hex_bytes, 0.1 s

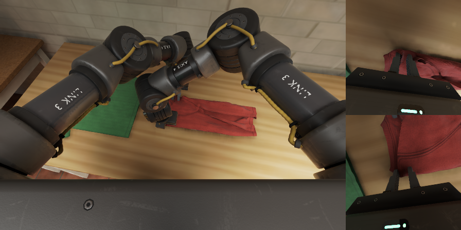R -34 627 327, 6 96 29, 98 -1 -19, 24. L 14 629 456, 1 99 -16, 98 -4 -19, 18. Base. Head 0 60. Camera 645, 0 87 50, 100 0 0

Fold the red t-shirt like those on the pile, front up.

7FC8097FE800800800D2A8008167FF7F38027FFE27800800800800800
